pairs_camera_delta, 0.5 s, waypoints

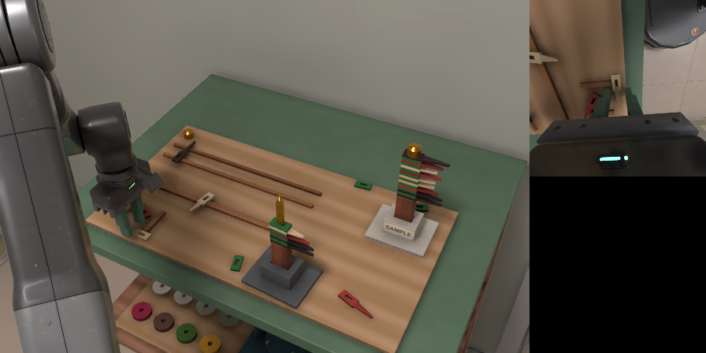R -247 89 1125, 4 75 66, -49 59 -64, 27. Base. Camera 1655, -4 -75 -66

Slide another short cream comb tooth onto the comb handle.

position x=+0 y=+10 z=+11 grip=-27 | base forward=+0 left=+0 turn_left=+0.0
